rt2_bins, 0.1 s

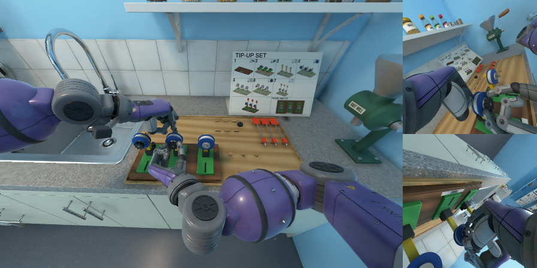R 416 96 123, 100 2 5, 0 91 -41, 24, tips 15 26 124, 24 66 125, 6 66 125, -10 40 66. L 463 101 144, 15 -31 -94, -61 72 -33, 0, tips 21 -44 80, 17 -50 125, 6 -44 74, -10 -40 66. Base. Head 2 44. Camera 161 3 425, 72 3 -69, 4 -100 0

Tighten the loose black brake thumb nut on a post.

0 129 128 127 92 129 127 209 128 129 128 128 128 128 128 127 128 128 128 128 128 128 128 128 128 128 255 128 128 128 128 128 128 128 128 128 128 128 128 128 128 128 128 128
